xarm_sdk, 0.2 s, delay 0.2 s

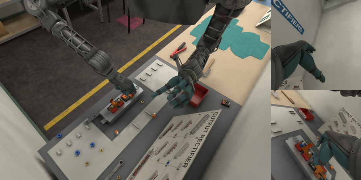R 292 -96 106, 2 1 -100, 2 100 1, 14, tips 17 26 106, 17 68 108, 6 43 74, -10 40 66. L 460 93 395, 77 -61 -15, -50 -44 -75, 96, tips 15 12 123, 21 -106 124, 4 -106 125, -13 -107 122. Base. Camera 745 87 805, -56 -16 -81, -30 95 3
right.set_servo_cartesian([292.3, -96.1, 106.0, 179.7, 0.9, 178.8])
right.set_gripper_position(124)
right.move_thumb(17.2, 26.4, 106.2)
right.move_index(17.4, 67.6, 107.6)
right.move_middle(6.2, 43.3, 73.7)
right.move_ring(-9.9, 40.4, 65.8)
left.set_servo_cartesian([460.0, 92.8, 394.8, -101.5, -40.4, -120.9])
left.set_gripper_position(850)
left.move_thumb(15.0, 12.0, 123.1)
left.move_index(21.1, -105.7, 124.2)
left.move_middle(4.0, -106.2, 125.3)
left.move_ring(-12.6, -106.9, 121.5)
base.move(0.0, 0.0, 0.0)

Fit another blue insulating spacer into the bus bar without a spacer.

right.set_servo_cartesian([291.9, -96.2, 105.8, 179.7, 0.9, 178.7])
right.set_gripper_position(293)
right.move_thumb(18.7, 9.3, 121.0)
right.move_index(17.8, 87.9, 123.5)
right.move_middle(4.7, 54.2, 103.0)
right.move_ring(-9.9, 40.4, 66.0)
left.set_servo_cartesian([459.9, 92.6, 394.6, -101.5, -40.4, -120.9])
base.move(0.0, -0.1, 0.0)
